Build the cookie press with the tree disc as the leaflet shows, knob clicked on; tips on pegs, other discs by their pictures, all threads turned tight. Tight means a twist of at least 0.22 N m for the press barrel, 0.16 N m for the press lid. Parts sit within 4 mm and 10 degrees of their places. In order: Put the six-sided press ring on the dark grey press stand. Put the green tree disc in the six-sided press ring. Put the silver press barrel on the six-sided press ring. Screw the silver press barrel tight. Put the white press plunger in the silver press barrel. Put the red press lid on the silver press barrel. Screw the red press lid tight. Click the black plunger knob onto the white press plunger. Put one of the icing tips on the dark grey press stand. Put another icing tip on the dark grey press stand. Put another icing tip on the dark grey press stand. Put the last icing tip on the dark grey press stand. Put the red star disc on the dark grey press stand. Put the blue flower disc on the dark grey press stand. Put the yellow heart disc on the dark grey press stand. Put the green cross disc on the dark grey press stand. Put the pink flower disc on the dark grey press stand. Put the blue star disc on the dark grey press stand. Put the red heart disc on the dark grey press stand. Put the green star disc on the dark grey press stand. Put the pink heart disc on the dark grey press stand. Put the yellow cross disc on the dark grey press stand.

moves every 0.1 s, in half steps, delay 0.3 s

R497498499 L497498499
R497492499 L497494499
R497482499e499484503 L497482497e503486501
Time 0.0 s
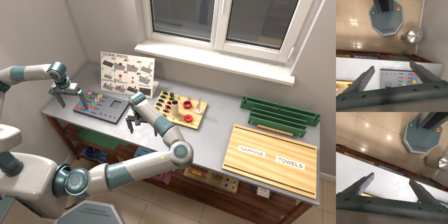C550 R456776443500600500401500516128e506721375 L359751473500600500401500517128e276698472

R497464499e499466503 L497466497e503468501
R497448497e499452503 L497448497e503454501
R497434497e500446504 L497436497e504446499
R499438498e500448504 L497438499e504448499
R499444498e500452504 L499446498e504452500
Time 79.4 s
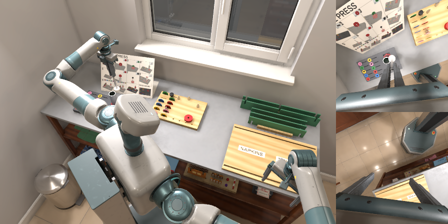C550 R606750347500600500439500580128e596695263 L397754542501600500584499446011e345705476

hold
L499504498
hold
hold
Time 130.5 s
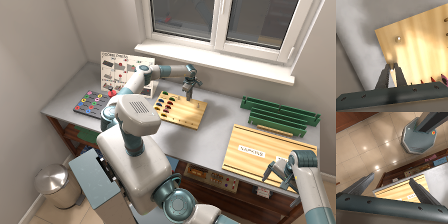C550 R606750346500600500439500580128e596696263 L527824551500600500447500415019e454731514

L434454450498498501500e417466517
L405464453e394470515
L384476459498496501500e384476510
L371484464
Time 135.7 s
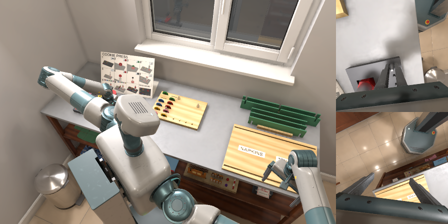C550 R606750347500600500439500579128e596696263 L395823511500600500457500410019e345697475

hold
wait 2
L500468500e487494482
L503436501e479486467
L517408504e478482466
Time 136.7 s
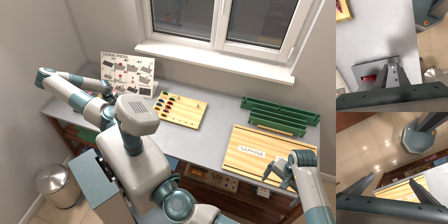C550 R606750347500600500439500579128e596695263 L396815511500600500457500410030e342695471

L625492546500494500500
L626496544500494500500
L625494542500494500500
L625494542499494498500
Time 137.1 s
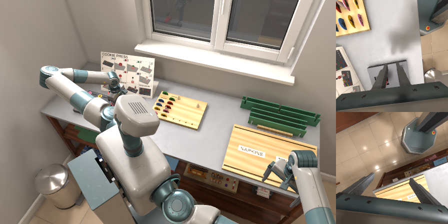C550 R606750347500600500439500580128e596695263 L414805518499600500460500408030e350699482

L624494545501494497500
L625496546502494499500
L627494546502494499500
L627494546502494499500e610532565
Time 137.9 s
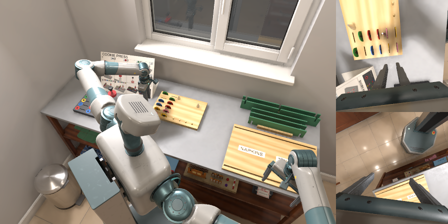C550 R606750347500600500439500579128e596695263 L459804535500600499467499406030e385713509

L626494544502494499500
L624494545502494499500
L622498543502494499500
L607514538502494499500e622518511
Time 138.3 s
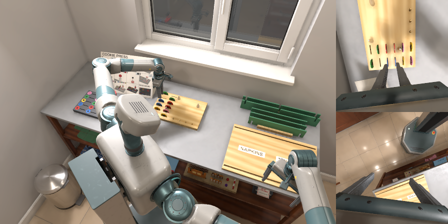C550 R606750347500600500439500580128e596695263 L479803542500600500470499405030e401716514

L589534530e604520503
L555552520
L526556512
L506542504
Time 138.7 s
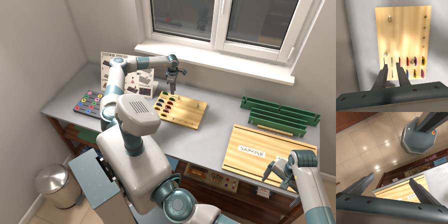C550 R606750347500600500439500580128e596695263 L500804550500600499474499403030e423720518

hold
hold
hold
hold
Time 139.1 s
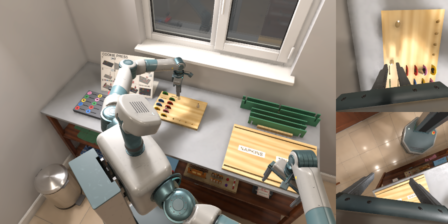C550 R606750347500600500439500580128e596695263 L508812553499600499475499403030e433724518

hold
hold
L496498500
hold
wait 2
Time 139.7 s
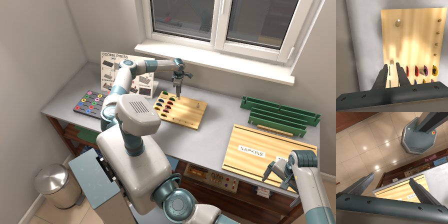C550 R606750346500600500439500580128e596695263 L508813553500600500474500403030e433724518

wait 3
L501520497
L502544499
L501558497
L502556499
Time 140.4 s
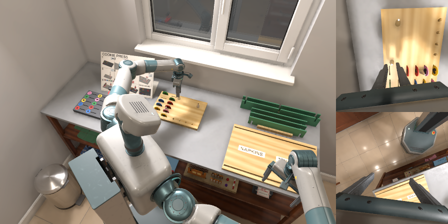C550 R606750346500600500439500580128e596695263 L507813553500600500474500403030e432724518

L501536497
hold
hold
hold
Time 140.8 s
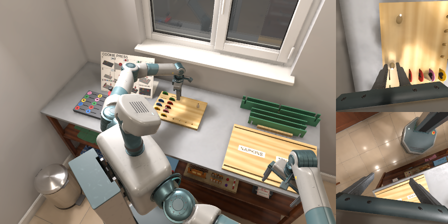C550 R606750347500600500439500580128e596695263 L508824553500600500474500403030e436729517

hold
L498498501500498500470
hold
L499498498
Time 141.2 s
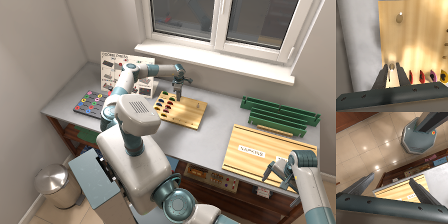C550 R606750346500600500439500580128e596695263 L508824553500600500474500403030e435729517

hold
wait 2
L495468498
L486440497
L459420488
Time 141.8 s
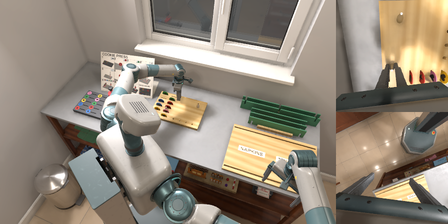C550 R606750346500600500439500580128e596695263 L508824553500600500475500403018e436729517

L426424475500502500500
L395444465
L378470461497504499500
L370486458
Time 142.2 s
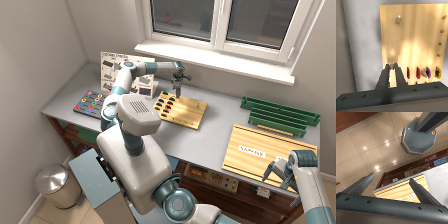C550 R606751347500600500439500579128e596695263 L504815551500600501475501403018e426723518

L368494458
L368494456498502501500
L368494456
L368492456498504501500
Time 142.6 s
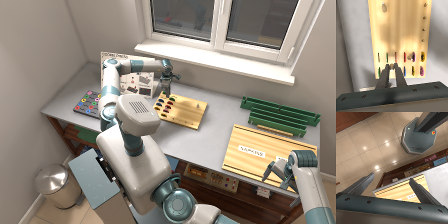C550 R606750346500600500439500580128e596696263 L483809545501600501473501404018e403719515

L368492456
L368492456
L370492458500502500500
L370492458
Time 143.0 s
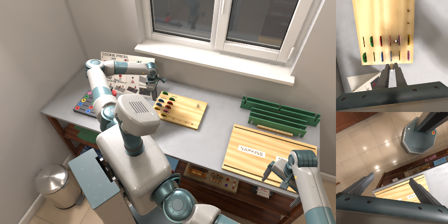C550 R606750347500600500439500580128e596695263 L460808537501600501472501404018e381713507

L370494458500502500500e407460431
L370492458498502501500e411462425
L370492458498502501500e415466419
L370492458498502501500
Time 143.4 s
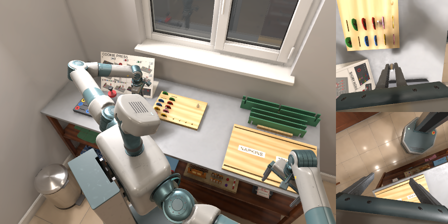C550 R606750347500600500439500580128e596695263 L439807531501600501471501404018e367707498

L368494456500502500500
L370492456500504500500
L372496457e444460414
L387512462e456474429
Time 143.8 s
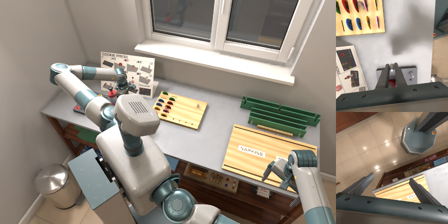C550 R606750347500600500439500580128e596696263 L416806524501600500470501405018e351700484

L405532470
L439552481
L468556489
L488540496
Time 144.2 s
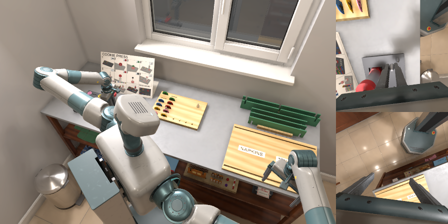C550 R606750346500600500439500580128e596695263 L392807516501600500468501405018e340692466

hold
L497504497
hold
hold
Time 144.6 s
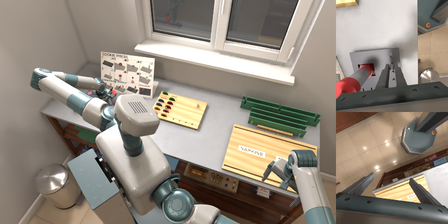C550 R606750347500600500439500580128e596695263 L386815514501600500468500405018e340693467

L500498500500502500500
hold
hold
hold
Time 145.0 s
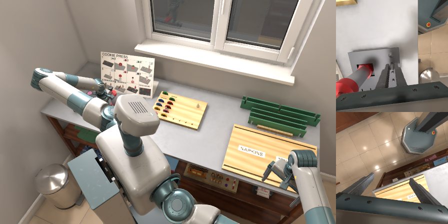C550 R606750347500600500439500579128e596695263 L386816514501600500468500405018e340693468

hold
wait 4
L499510498501498502500
L499520498
L501526497
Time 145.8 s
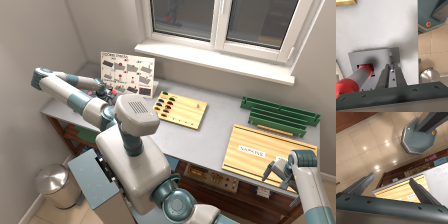C550 R606750347500600500439500580128e596695263 L386816514501600500467500406018e340693468

L499526498
L499524498e507516512
L499522498
L499514498
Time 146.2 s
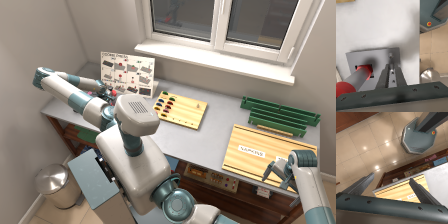C550 R606750347500600500439500580128e596695263 L386820514500600500468500405018e342694470

hold
hold
hold
hold
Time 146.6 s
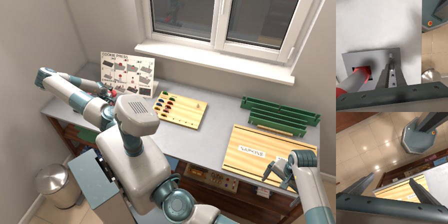C550 R606750347500600500439500580128e596696263 L386823514500600500468500405018e343696472

hold
hold
L501500497
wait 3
L499500498500500500512
hold
hold
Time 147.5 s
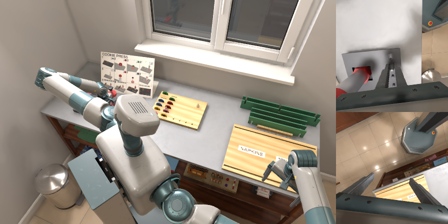C550 R606750347500600500439500580128e596696263 L386823514500600501468500405018e343696472

hold
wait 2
L499468498
L502438499
L517408500
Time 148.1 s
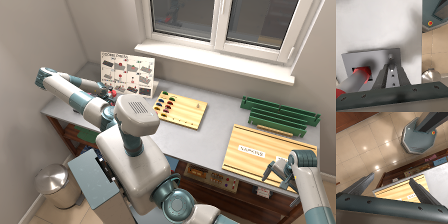C550 R606750347500600500439500580128e596696263 L386824514500600500468500405030e343696472

L539400502e486480473
L576422507e505500509
L605456511e526520546
L625484514e546532575
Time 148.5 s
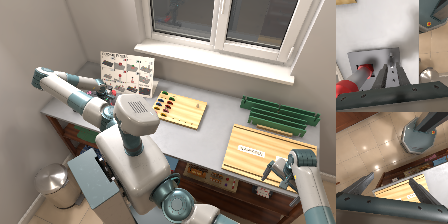C550 R606750347500600500439500580128e596696263 L388813514500600501468500405030e340692467

L632494516e556538584
L634496515
L634494513499502498500
L633494511
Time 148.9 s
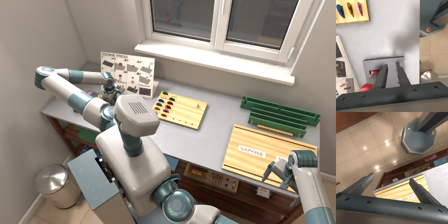C550 R606750346500600500439500580128e596695263 L403805516499600501468500405030e344695473

L633496511
L634496513
L634496513
L632496514
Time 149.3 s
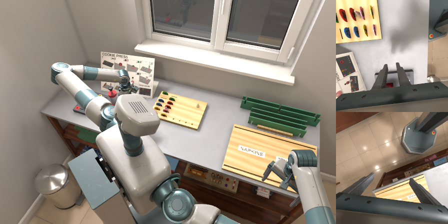C550 R606750347500600500439500579128e596695263 L430804519500600500467500406030e360704492

L631496512
L632496514502502499500
L632496514e620530555
L634494513
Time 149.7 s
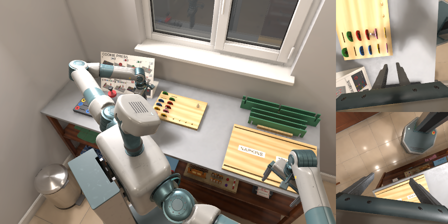C550 R606750347500600500439500579128e596695263 L451804522500600500467500406030e373710502

L634494513
L632494514
L632496514
L632494514
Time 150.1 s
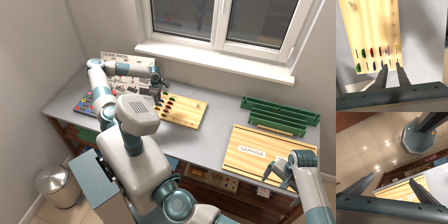C550 R606750347500600500439500580128e596696263 L478804525500600500466500406030e399717514

L631496512
L632494514501502497500e631510507
L632496514
L632494514
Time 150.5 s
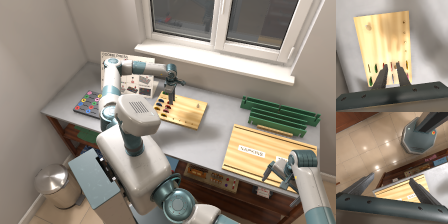C550 R606750347500600500439500580128e596696263 L502803528500600500466500406030e421721518

L629498513
L613516510
L592536510
L556554506
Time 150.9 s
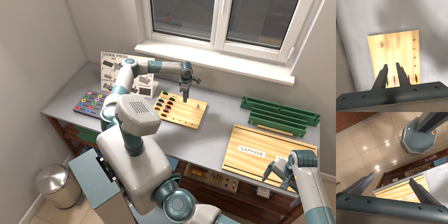C550 R606750346500600500439500580128e596696263 L522803530500600499466499406030e439722518

L527558503
L505542502
hold
hold
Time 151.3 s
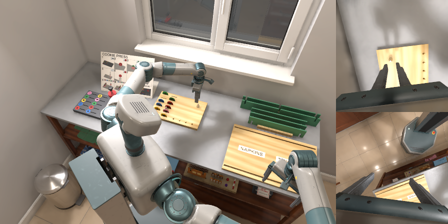C550 R607751346500600500439500580128e596696263 L541809532500600499466499406030e459727514

hold
hold
hold
hold
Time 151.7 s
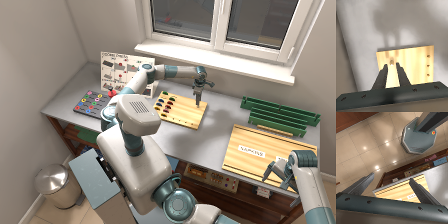C550 R606750346500600500439500580128e596696263 L541813532500600500466500406030e459728513

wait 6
L497522499
L497544499500502500500
L497558499
L500556500
L499536498
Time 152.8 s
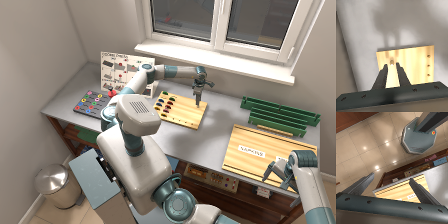C550 R606750346500600500439500580128e596696263 L541814532501600500466500406030e459729513

L499516498500500500500
hold
hold
hold
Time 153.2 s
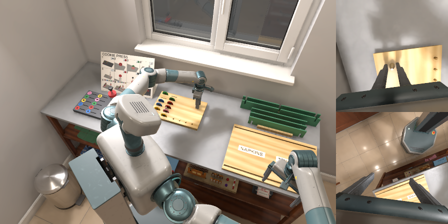C550 R606751346500600500439500580128e596696263 L541824532500600500465500406030e461734511

L498498501500500500470
hold
L497498499
hold
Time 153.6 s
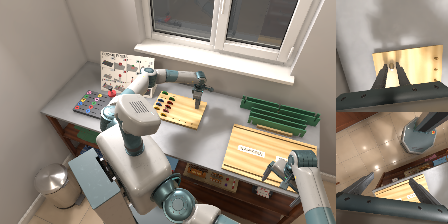C550 R606750346500600500439500580128e596696263 L541824532500600500465500406029e462734511

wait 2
L493470498
L482442498
L449430496
L411442491
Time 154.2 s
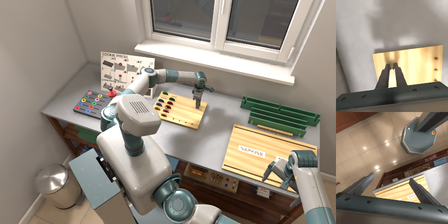C550 R606751346500600500439500580128e596696263 L541824532500600500465500406018e462734511

L381462490
L367480489
L363490488
L362494486e375478505
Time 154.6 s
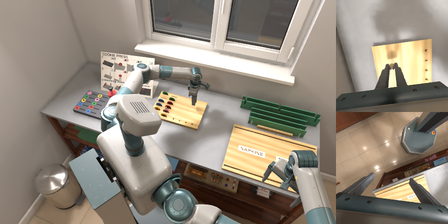C550 R606751346500600500439500579128e596696263 L529813531500600501465501406018e446727516

L364492486
L362492486
L362492486
L363492488
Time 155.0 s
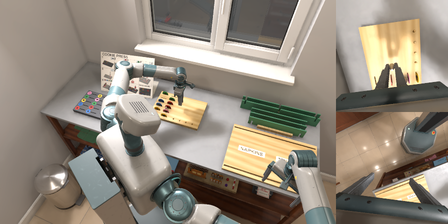C550 R606750346500600500439500580128e596696263 L508812529501600501465501406018e428725518

L365492488
L365492488
L364492486
L364492486
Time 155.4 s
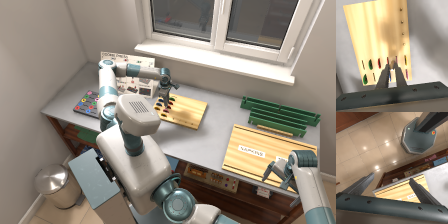C550 R606750346500600500439500580128e596695263 L483810527500600500465501406018e405720515

L364492486
L364492486
L365490488
L365490488
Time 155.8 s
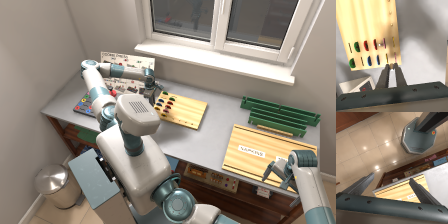C550 R606750347500600500439500580128e596695263 L459809525500600500465500406018e383714508

L365490488e411458429
L365492488
L366492487
L364492486
